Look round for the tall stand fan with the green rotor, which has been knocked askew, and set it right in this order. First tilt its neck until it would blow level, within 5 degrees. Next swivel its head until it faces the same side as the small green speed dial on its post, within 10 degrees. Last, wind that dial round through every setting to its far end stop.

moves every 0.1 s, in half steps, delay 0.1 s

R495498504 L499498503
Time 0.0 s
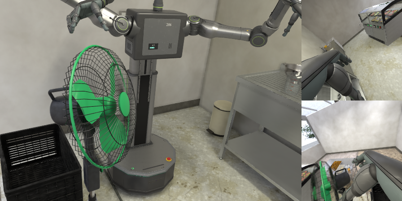C526 R443545508529566431410494456114t518487647i525624648m505625649r485625645l467623622e374510590 L696547572500600500458500591114t518513647i525376648m505376649r485375645l467377622e680562643

Rt500498500i500503499m500501500
Rt500490496i500512494m500507496r500503498l500501499
Rt499480490i500520488m500512492r500512493l499507496
Rt502474483i500524482m500521485r500523485l498516488
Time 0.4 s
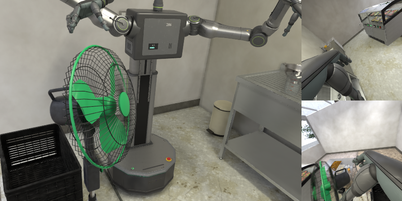C526 R443545508529566431410494457114t517478643i525634644m505631645r485629642l467623623e374511590 L696547572500600500458500591114t518513647i525376648m505376649r485375645l467377622e680562643

Rt501479483i500520481m500520484r500524482l498521483
Rt502487488r500514487l498520482
Rt498495494m500510491r500507493
Rt499498497r500505495
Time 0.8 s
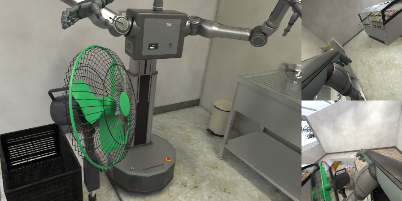C526 R443545508529566431410494457114t519457627i525654626m505651629r485651625l464646603e374511590 L696547572500600500458500591114t518513647i525376648m505376649r485375645l467377622e680562643

Rl499504495
R497504503 L499504503
R497518503e503512503 L499518504e499522496
R497536503e503532503 L499536504e499540496
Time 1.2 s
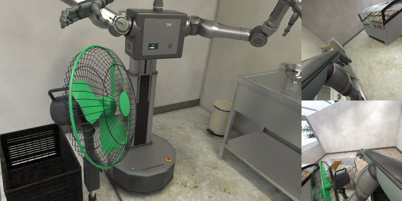C526 R443546508529566431410494456114t518456625i525654625m505655626r485655622l463650598e374511590 L696548571500600500458500591114t518513647i525376648m505376649r485375645l467377622e680562643

R497550503e503550501 L499550504e498554494
R495550504e503548503 L499550503e498554494
R495538504e503536503 L499538503e498542494
L499520503
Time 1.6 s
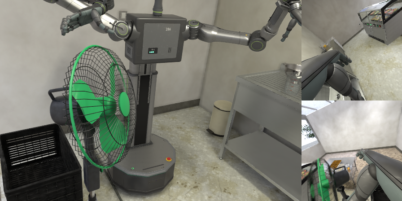C526 R443554508529566431410494456114t518456625i525654625m505655626r485655622l463650598e374519590 L696556572500600500458500591114t518513647i525376648m505376649r485375645l467377622e680571643

hold
hold
hold
hold
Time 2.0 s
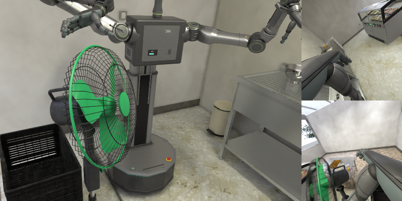C526 R443555508529566431410494457114t518456625i525654625m505655626r485655622l463650598e374520590 L696557572500600500458500591114t518513647i525376648m505376649r485375645l467377622e680572643

R499496496507500489500t500501501i500499501m500499501r500499501l500499501
R501492491515502476500t500505504i500496505m500495505r500495505l501496505
R502486482528502459500t500508508i500492508m500492508r500492508l502494508e483562462
R506484475541502446500t500511510i500490510m500490510r500490509l503492509e487566456
R509482470546500438500t500510508i500493505m500494504r500492507l502491509e491554461
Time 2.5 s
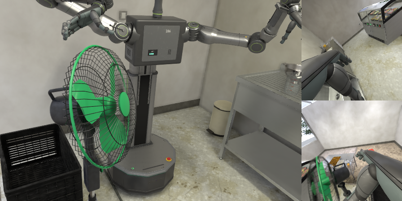C526 R445554507538568437410511458114t518462631i525649631m505649632r485649628l465645604e372528585 L696557572500600500458500591114t518513647i525376648m505376649r485375645l467377622e680572643

R509480470549500434500t500504503i500493505m500494504r500494504l501496504e496548465
R508480474549502432500t500501501m500495503r500496503l500499501e498552458
R505480479549502432500e501558449
R504482480549504432500t500501500m500498502e503556454
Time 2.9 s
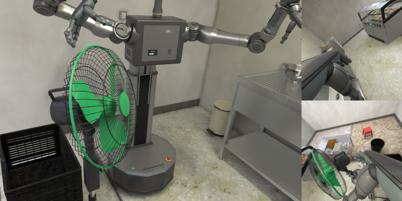C526 R448550502563564455422554468114t518468636i525641638m505641638r485642634l467637612e372536579 L696557572500600500458500591114t518513647i525376648m505376649r485375645l467377622e680572643

R504486480549504432500t500502501
R504488482547504433500t500503501
R507490485547504433500i500498501m500499500
R509490484547504433500i500500501m500501500
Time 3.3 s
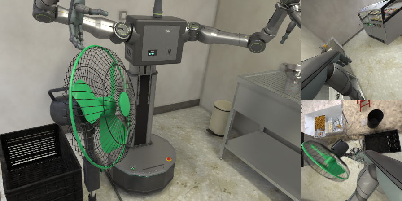C526 R450548498583546469449585490114t518471637i525640638m505640639r485641634l467637612e372542575 L696557571500600500458500591114t518513647i525376648m505376649r485375645l467377622e680572643

R512490485546504431500m500501500
R515492482544504430500i500501500m500501500
R516494480543504428500
R519496476541506429500
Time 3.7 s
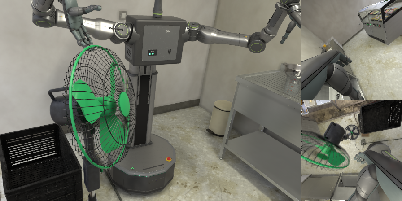C526 R453545495595518475486598515114t518472638i525640639m505641639r485641634l467637612e372548572 L696557572500600500458500591114t518513647i525376648m505376649r485375645l467377622e680572643

R521498474540508427500
R524498473538510428500
R528500469538512428500
R529500467537516428500
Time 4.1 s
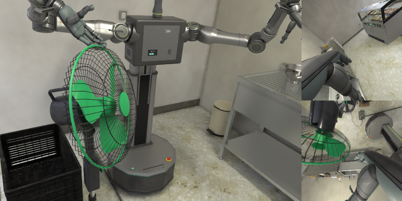C526 R457543490594484471527589537114t518472638i525640639m505641639r485641634l467637612e371557571 L696557571500600500458500591114t518513647i525376648m505376649r485375645l467377622e680572643

R530500464537518430500
R530498464537522430500
R531496462540526431500
R531492462540532433500
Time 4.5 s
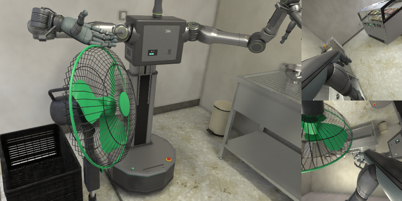C526 R461542482578456455562561549114t518472638i525640639m505641639r485641634l467637612e370568570 L696557571500600500458500591114t518513647i525376648m505376649r485375645l467377622e680572643

R531490462542534437500
R531488462546536442500
R531486462548538450500
R529486467549536458500
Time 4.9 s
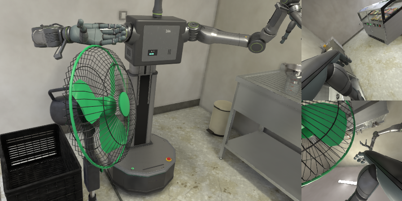C526 R464540473548448430587522544114t518472638i525640639m505641639r485641634l467637612e370577570 L696557572500600500458500591114t518513647i525376648m505376649r485375645l467377622e680572643

R525486474546532467500
R521484480546530474500
R519484481550528479500
R517484481555528481500
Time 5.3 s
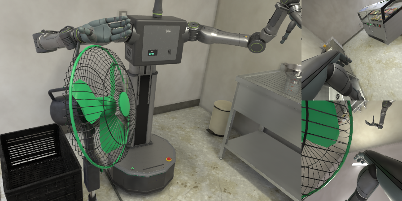C526 R467538466524463410596493528114t518472638i525640639m505641639r485641634l467637612e373580566 L696557572500600500458500591114t518513647i525376648m505376649r485375645l467377622e680572643

R512486485562528485500
R509486489566526488500
R502486493571520492500
R498486494576514493500
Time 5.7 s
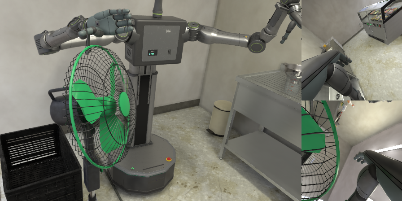C526 R468538461506495400597478507114t518472638i525640639m505641639r485641634l467637612e379578558 L696557572500600500458500591114t518513647i525376648m505376649r485375645l467377622e680572643

R491486499580508492500
R488486502583502490500
R484486508583496488500
R481488513582492487500
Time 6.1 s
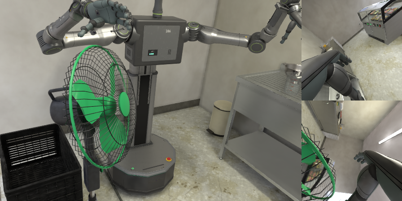C526 R466539459502539408596474490114t518472638i525640639m505641639r485641634l467637612e388572549 L696557572500600500458500591114t518513647i525376648m505376649r485375645l467377622e680572643

R477490514581488485500
R474496515581486483500
R471502514577486484500
R468510511573486485500
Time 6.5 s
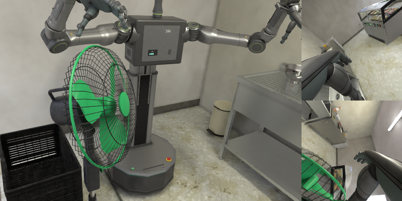C526 R463539462512576436594471484114t518472638i525640639m505641639r485641634l467637612e398566540 L696557572500600500458500591114t518513647i525376648m505376649r485375645l467377622e680572643

R471518508559488488500
R476522504544492493500
R484520503527496497500
R491510503515500499500
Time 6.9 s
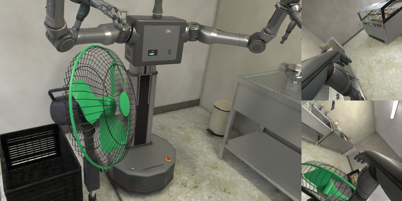C526 R459543464521591465594471481114t518472638i525640639m505641639r485641634l467637612e405564536 L696557571500600500458500591114t518513647i525376648m505376649r485375645l467377622e680572643

hold
hold
hold
hold
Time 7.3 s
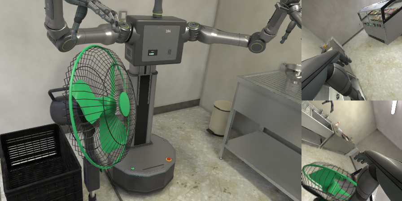C526 R458544464521592469594471479114t518472638i525640639m505641639r485641634l467637612e406564535 L696557572500600500458500591114t518513647i525376648m505376649r485375645l467377622e680572643

hold
hold
R500496506
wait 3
R499500503i500498501m500499500l500499501
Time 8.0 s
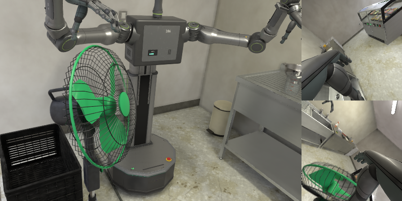C526 R458544465521592468594471479114t518472638i525640639m505641639r485641634l467637612e405563535 L696557572500600500458500591114t518513647i525376648m505376649r485375645l467377622e680572643

R504512499t500504503i500494504m500495503r500497503l500495504
R506530494t500505503i500493504m500494504r500496504l500494505
R514554487i500494504r500495504
R518572479t500502501m500496503r500494503
R521584476t500501501r500496502
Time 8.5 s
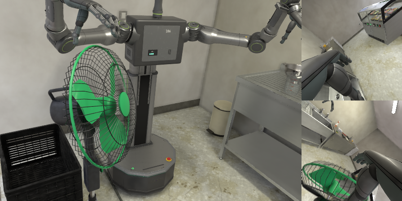C526 R460550463521592468594472479114t518477641i525633643m505635643r485637638l467631617e405568535 L696557572500600500458500591114t518513647i525376648m505376649r485375645l467377622e680572643

R521586474t500501501
R517578477i500499500
R514566480t500503501i500497501m500498500
R511548488t500501501i500501500m500499500
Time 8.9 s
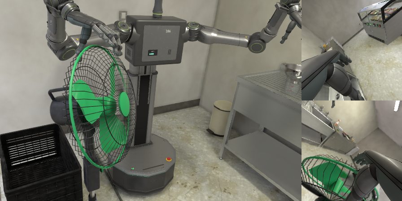C526 R463564458521593469594472479114t518478642i525632644m505633645r485633640l467631617e405576536 L696557571500600500458500591114t518513647i525376648m505376649r485375645l467377622e680572643

R508532493i500501500m500501500
R505518496m500501500
hold
hold
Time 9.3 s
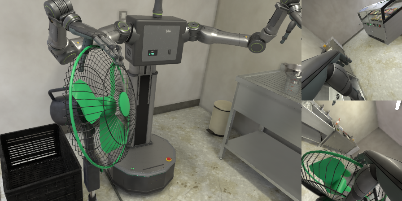C526 R464570456521592468594471479114t518479643i525632644m505633645r485633640l467631617e406579536 L696557572500600500458500591114t518513647i525376648m505376649r485375645l467377622e680571643

Rt500503501i500497501m500498501r500499501l500492505
Rt500506503i500494503m500495503r500495503l500490507
Rm500495503
Ri500496503m500495503r500495503
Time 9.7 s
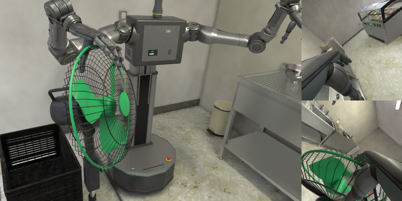C526 R464570456521592468594471479114t518482644i525628646m505630647r485631642l467623622e406579536 L696557572500600500458500591114t518513647i525376648m505376649r485375645l467377622e680572643

Rt500504502i500496502m500495502r500495502l500497502
Ri500501500m500495502r500495502l500497502
Rt500501500i500498501m500499500r500494501l500501499
Rt501516503i500491503m500496500
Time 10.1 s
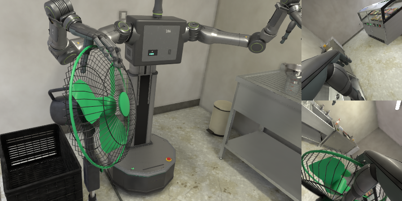C526 R464569456521592468594471479114t518484646i525628647m505626649r485625644l467617625e406579536 L696557572500600500458500591114t518513647i525376648m505376649r485375645l467377622e680572643

Rt501532504i500481505m500491501r500495501
Rt501544503i500476505m500487501r500493502
Rl499503499
Rt501547504i499471504m500481500l499496502
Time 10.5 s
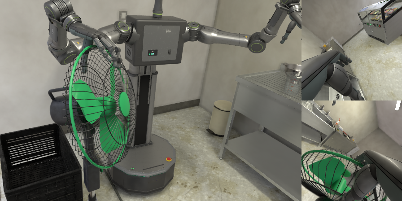C526 R464569456522592468594471480114t518489647i525625648m505625649r485624644l468617625e406579536 L696557572500600500458500591114t518513647i525376648m505376649r485375645l467377622e680572643

Ri499470505m500481501
Rl500499501
Rl500499500
Rt501549504i499472505m501482501r501493501l501500500
